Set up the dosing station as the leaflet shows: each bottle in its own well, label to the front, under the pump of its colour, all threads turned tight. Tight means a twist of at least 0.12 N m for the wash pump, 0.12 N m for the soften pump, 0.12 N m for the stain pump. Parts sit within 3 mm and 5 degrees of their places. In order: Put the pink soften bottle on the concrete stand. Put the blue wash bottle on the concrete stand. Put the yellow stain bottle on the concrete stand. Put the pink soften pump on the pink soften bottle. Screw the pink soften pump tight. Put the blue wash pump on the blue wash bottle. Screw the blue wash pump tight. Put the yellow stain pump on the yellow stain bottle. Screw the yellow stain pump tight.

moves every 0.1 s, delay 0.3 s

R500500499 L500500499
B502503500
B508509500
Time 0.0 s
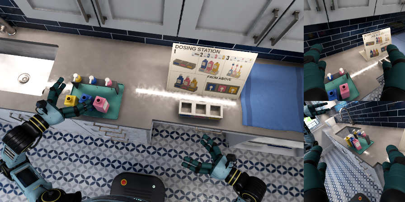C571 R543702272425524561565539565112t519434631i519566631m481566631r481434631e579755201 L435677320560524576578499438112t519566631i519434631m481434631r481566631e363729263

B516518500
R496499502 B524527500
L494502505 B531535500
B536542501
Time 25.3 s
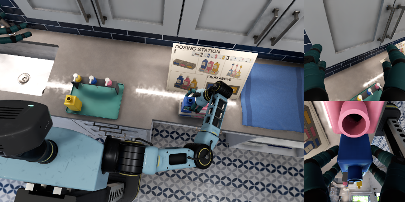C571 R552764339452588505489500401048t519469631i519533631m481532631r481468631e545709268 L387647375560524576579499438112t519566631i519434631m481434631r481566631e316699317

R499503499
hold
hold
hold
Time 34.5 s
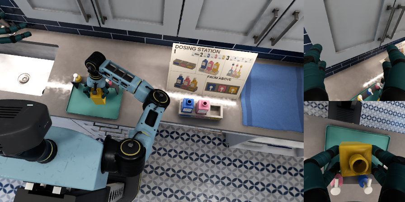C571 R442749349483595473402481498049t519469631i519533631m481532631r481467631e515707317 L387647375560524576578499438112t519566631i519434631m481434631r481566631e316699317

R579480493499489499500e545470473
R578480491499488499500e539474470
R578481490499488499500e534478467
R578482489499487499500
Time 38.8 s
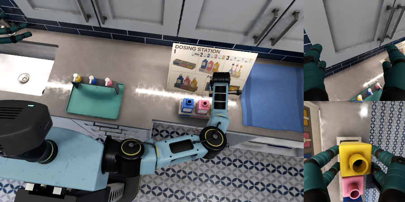C571 R591761335525595480488482402049t519469631i519533631m481532631r481467631e552687277 L387647374560524576579499438112t519566631i519434631m481434631r481566631e315698317

hold
hold
hold
R499500499
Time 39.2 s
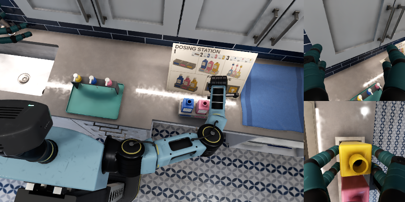C571 R591769335525595480488482402048t519469631i519533631m481532631r481467631e551690279 L387647375560524576579499438112t519566631i519434631m481434631r481566631e315698317

Rt500515496i500476494m500477494r500524494
Rt500505499i500492499m500492499r500508499
Rt500499500i500501500m500501500r500499500
Rt500497500i500503500m500503500r500497500
Rt500495500i500504500m500505500r500495500
Rt500493500i500506500m500506500r500494500
Ri500504500r500496500
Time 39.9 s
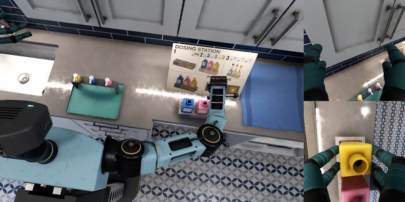C571 R591769335525595480488483402052t519467631i519535631m481534631r481465631e551690279 L387647374560524576579499438112t519566631i519434631m481434631r481566631e316698317

Rt500497501i500501500r500498500
R499497499m500501500
R497485500
R495471502
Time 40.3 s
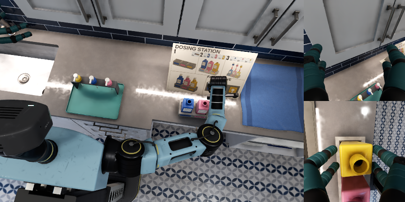C571 R591770335525595480488483402063t519461631i519540631m481539631r481461631e551690279 L387647375560524576579499438112t519566631i519434631m481434631r481566631e315698317

R492463503
R487463505500499501500
R474466508500494502500
R459468513499489504500
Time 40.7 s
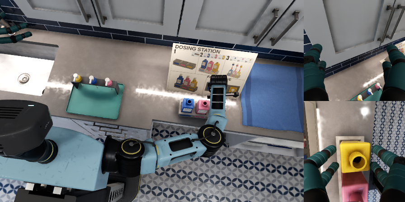C571 R590764336525595480488483402064t519460631i519540631m481540631r481460631e552687277 L387647375560524576579499438112t519566631i519434631m481434631r481566631e315698317

R444471517499484506500
R435476518498482507500
R429481518498480508500
R427484518498479508500
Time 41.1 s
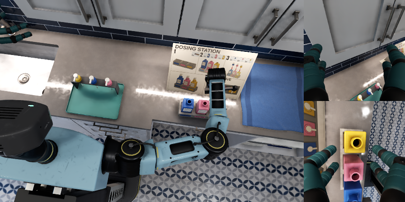C571 R582753338525595482495483402064t519460631i519540631m481540631r481460631e553684275 L387647374560524576579499438112t519566631i519434631m481434631r481566631e315698317

R426488517499479508500e495504520
R426490516499478508500e494504522
R425493515499478508500e492506525
R424494515499478507500e489509530
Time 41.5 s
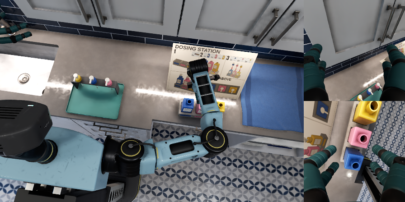C571 R559746345521597486519482404064t519460631i519540631m481540631r481460631e552684277 L387647375560524576579499438112t519566631i519434631m481434631r481566631e315698317

R424495514499478507500
R424496514500478507500
R425496514500477507500
R424497514500477507500
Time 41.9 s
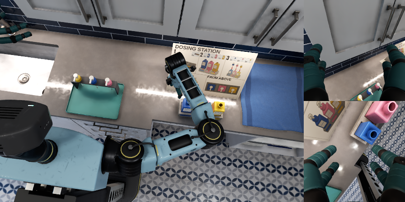C571 R533743351517598490545483412064t519460631i519540631m481540631r481460631e550686285 L387647374560524576579499438112t519566631i519434631m481434631r481566631e315698317

R425497513500477506500
R425498513501478506500
R425499513501478506500
R425499514501478506500
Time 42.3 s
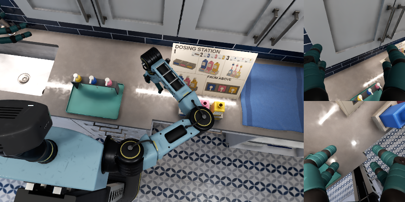C571 R507742357512599493569487428064t519460631i519540631m481540631r481460631e543690298 L387647375560524576579499438112t519566631i519434631m481434631r481566631e315698317

R426499514502477505500
R426500514502477505500
R429503513502478505500
R434507512502480505500
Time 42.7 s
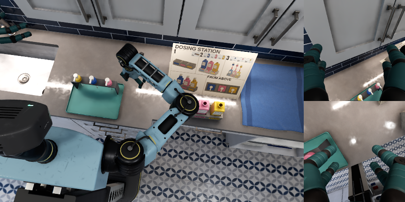C571 R477741363506600496588493453064t519460631i519540631m481540631r481460631e527694315 L387647375560524576579499438112t519566631i519434631m481434631r481566631e315698317

R449514509502484504500
R465518507502489503500
R482515503
hold
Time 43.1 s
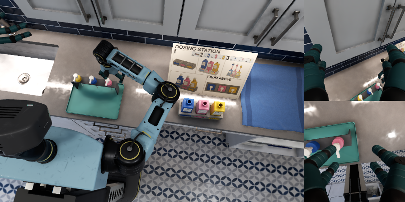C571 R452743369502600498597498477064t519460631i519540631m481540631r481460631e511695324 L387648375560524576579499438112t519566631i519434631m481434631r481566631e315698317

hold
hold
hold
hold
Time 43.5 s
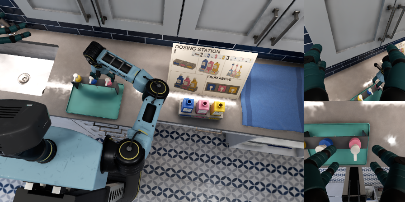C571 R445747370501600499599499484064t519460631i519540631m481540631r481460631e507696325 L387648375560524576579499438112t519566631i519434631m481434631r481566631e315698317

hold
R502500499
R503500499
hold
